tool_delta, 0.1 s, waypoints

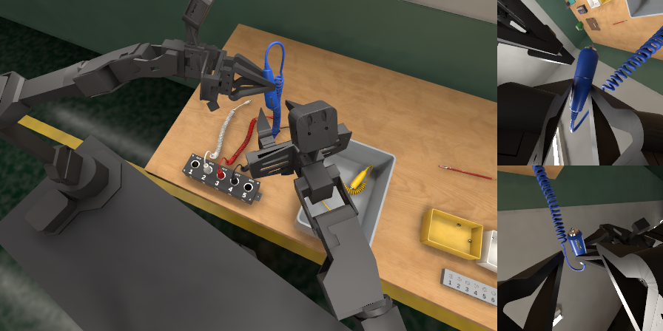R 31 371 252, -31 18 94, -95 1 -31, 42. L 20 359 298, 98 17 -9, 0 50 87, 19. Camera 849, -3 92 38, 100 4 0

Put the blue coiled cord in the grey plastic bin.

R504497529501500500500 L501500500500500501490
